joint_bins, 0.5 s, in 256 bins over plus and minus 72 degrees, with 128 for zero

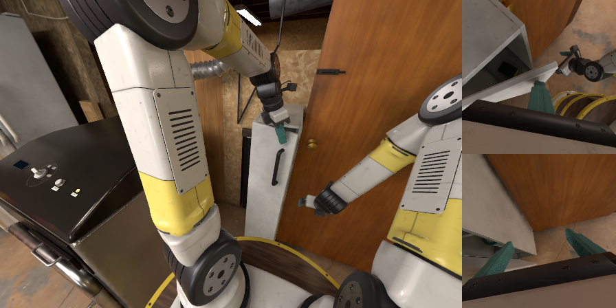R joints 14 40 17 138 27 -37 146, 570 -135 825, 59 0 -81, 0 -100 0, 110. L joints -24 -1 -13 112 7 51 126, 522 60 1171, 29 -31 -91, -84 -53 -9, 0. Camera -53 35 1426, 80 33 -51, 38 -92 0

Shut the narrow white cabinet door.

128 128 128 128 128 128 128 255 128 142 129 113 129 131 130 0
